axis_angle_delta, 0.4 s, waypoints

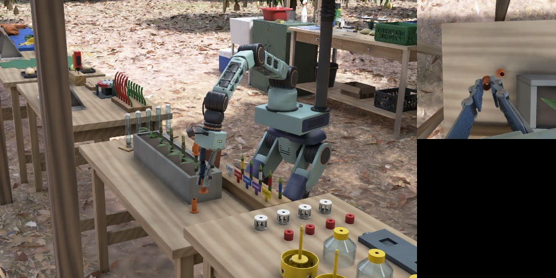R 715 227 837, 21 0 -98, 0 -100 0, 18. Camera 1863 1502 1550, -64 -70 -31, -74 67 1

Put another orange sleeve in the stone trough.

position: -4.6 -9.6 11.8; rotation: -0.33 0.94 0.02 0.3; gripper: 1.5
